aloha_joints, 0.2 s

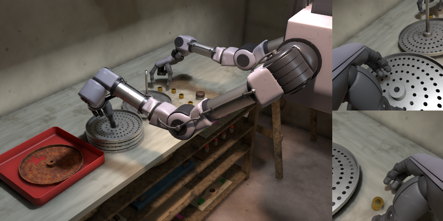R joints 52 -2 42 24 -61 -11, 731 -164 42, -6 32 -95, 98 21 1, 60, tips 15 9 125, 24 84 125, 5 84 125, -11 40 66, -27 38 59. L joints 45 12 64 45 -88 -30, 654 260 89, -15 -25 -96, -81 58 -3, 68, tips 15 -5 124, 24 -89 125, 5 -88 125, -11 -40 66, -27 -38 59. Torso joints 459. Base. Camera -219 1122 866, 50 -69 -52, -82 -58 -1
[0.791, 0.213, 1.117, 0.786, -1.528, -0.527, 0.71, 0.015, -0.005, 0.124, 0.024, -0.089, 0.125, 0.005, -0.088, 0.125, -0.011, -0.040, 0.066, -0.027, -0.038, 0.059, 0.910, -0.030, 0.738, 0.420, -1.058, -0.184, 0.62, 0.015, 0.009, 0.125, 0.024, 0.084, 0.125, 0.005, 0.084, 0.125, -0.011, 0.040, 0.066, -0.027, 0.038, 0.059, 0.459, 0.000, 0.000, 0.000]

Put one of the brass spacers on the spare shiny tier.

[0.792, 0.213, 1.117, 0.786, -1.528, -0.527, 0.71, 0.015, -0.006, 0.124, 0.024, -0.089, 0.125, 0.005, -0.089, 0.125, -0.012, -0.040, 0.066, -0.028, -0.038, 0.059, 0.912, -0.032, 0.731, 0.420, -1.054, -0.187, 0.61, 0.015, 0.009, 0.125, 0.024, 0.082, 0.125, 0.005, 0.083, 0.126, -0.011, 0.040, 0.066, -0.027, 0.038, 0.059, 0.459, 0.000, 0.000, 0.000]
